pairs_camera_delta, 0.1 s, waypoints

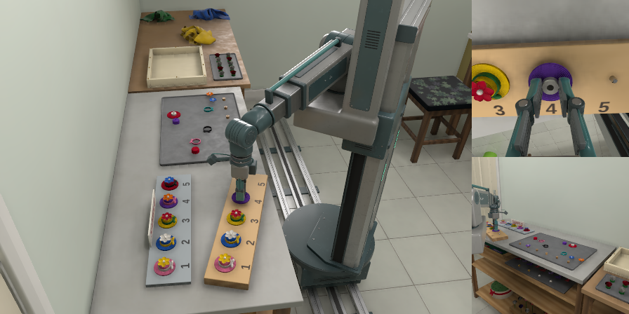R 16 115 1336, 1 80 59, 17 -59 79, 22. Base. Camera 944, 0 -80 -59

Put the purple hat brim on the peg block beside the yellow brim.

position x=+0 y=+6 z=+4 rotation rx=-0.2 ry=+0.1 rz=-0.1 grip=-22 | base forward=+0 left=+0 turn_left=+0.0
